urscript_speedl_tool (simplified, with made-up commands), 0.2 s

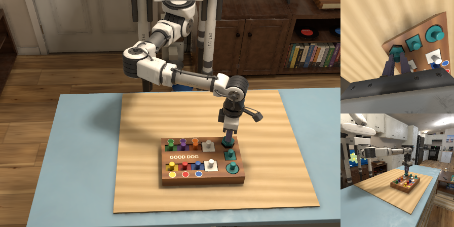R 208 996 887, 0 100 0, -21 0 -98, 16. Base. Camera 1093, 0 71 71, 100 0 0

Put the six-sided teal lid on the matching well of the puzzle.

speedl(in_tool([0.000, 0.000, 0.000, 0.00, 0.00, 0.00]), a=5)
rq_move(239)
set_base([0.000, 0.000, 0.00])
